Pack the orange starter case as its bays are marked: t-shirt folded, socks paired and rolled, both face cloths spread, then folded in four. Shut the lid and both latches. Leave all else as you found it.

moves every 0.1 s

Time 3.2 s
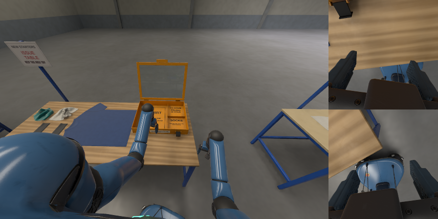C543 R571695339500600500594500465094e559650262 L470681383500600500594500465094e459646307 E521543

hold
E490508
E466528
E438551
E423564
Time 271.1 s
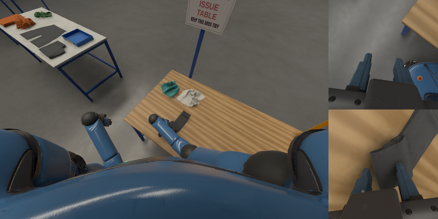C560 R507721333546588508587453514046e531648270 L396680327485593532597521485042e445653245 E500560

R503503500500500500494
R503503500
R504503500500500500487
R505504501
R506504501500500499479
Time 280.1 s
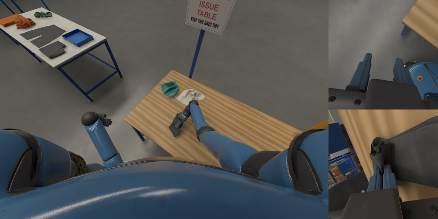C560 R522717333446566448547575546007e552641293 L396680327485593532597521485042e445653245 E500560

R502504503501498499500
R501503501501499500504
R500501501
R500499501500499500515
R500498500
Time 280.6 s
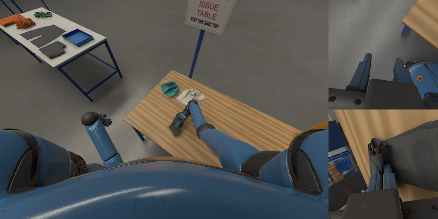C560 R523718334448567447547574548007e552639296 L396680328485593532597521485042e445653245 E500560

R500498500500500500517
R502497501501500499500
R504495503
R505493504502500498500
R506492507504500497500
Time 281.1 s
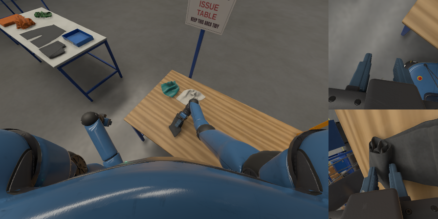C560 R524716335449569448548573549024e552640294 L396680327485593532597521485042e445653245 E500560

R506493506504500496500
R504492504504500495505
R501492501505501494500
R500493499506501494508
R499493498508501493500
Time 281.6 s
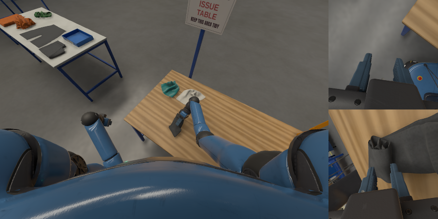C560 R526712337456578456555562555032e552644286 L396680327485593532597521485042e445653245 E500560

R498493498509501491503
R497493497510502489500
R497493497511503489503
R497494497511503488500
R497495497511503487500
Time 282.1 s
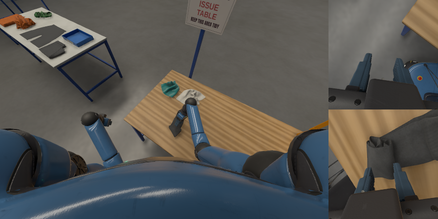C560 R524708336472593474568538562038e549650271 L396680327485593532597521485042e445653245 E500560

R497496496511503488500
R496498496511503488504
R496499496510503488500
R495500496510503488500
R495500496510504488500
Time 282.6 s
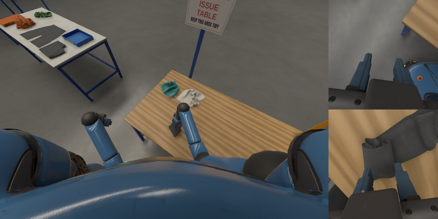C560 R522707334494600495577507563042e548652260 L396680328485593532597521485042e445653245 E500560

R494500495510504488503
R493501494509504488500
R492503493509505487500
R491503493509505487500
R492503493508505488500
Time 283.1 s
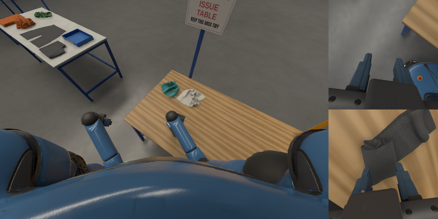C560 R518708330519597513581477554045e547653254 L396680328485593532597521485042e445653245 E500560

R495502496505503492500
hold
hold
hold
hold
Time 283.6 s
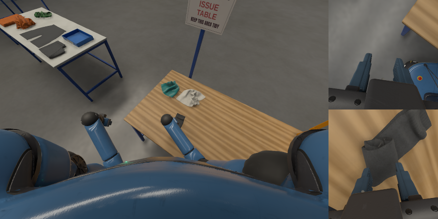C560 R517709329526595516580469551045e547653254 L396680327485593532597521485042e445653245 E500560

R498505494501501499504
R497511490503502497506
R497513489503503496500
R497512491502503496505
R499511493502502496500
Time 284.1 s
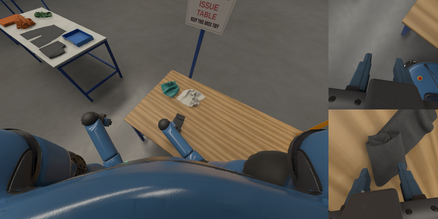C560 R516714325532593519580463547052e547653252 L396680328485593532597521485042e445653245 E500560

R500510496502501497500
R501509498502500497500
R501508499502500497500
R501507500502500497500
R502507501502500497500
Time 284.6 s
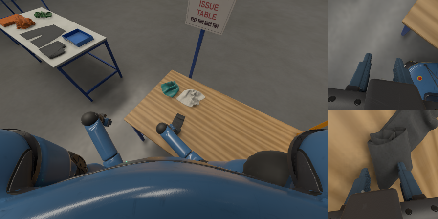C560 R516719324537590522578457545052e546653252 L396680327485593532597521485042e445653245 E500560

R502506502501500498500
R502505502501500498497
R502503502
R502503501
R503503501
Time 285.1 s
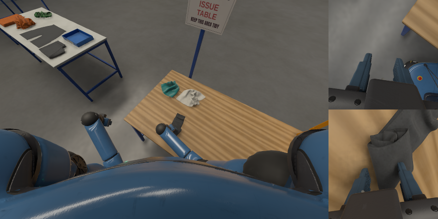C560 R517721325540588523577453544052e546653253 L397680328485593533597521485042e445653245 E500560

R504504502500500500485
R505504502
R503502502500500500490
R503502502501500500490
R502502501
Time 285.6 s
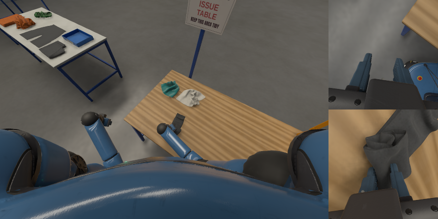C560 R519723326540589523577453544027e546653253 L396680327485593532597521485042e445653245 E500560

R501501500
hold
R501501500499500500492
hold
hold
